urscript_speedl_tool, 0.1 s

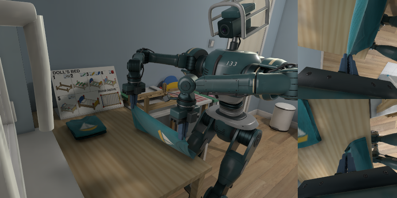R -61 382 923, 0 100 1, 81 0 59, 4. L 147 381 640, 1 100 0, 81 -1 59, 4. Base. Camera 1312, 2 35 94, 100 -5 0

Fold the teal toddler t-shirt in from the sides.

speedl(in_tool([-0.001, -0.086, 0.075, 0.00, 0.00, 0.00]), a=5) # right
rq_move(254) # right
speedl(in_tool([0.002, -0.091, 0.076, 0.00, 0.00, 0.00]), a=5) # left
rq_move(254) # left
set_base([0.000, 0.000, 0.00])
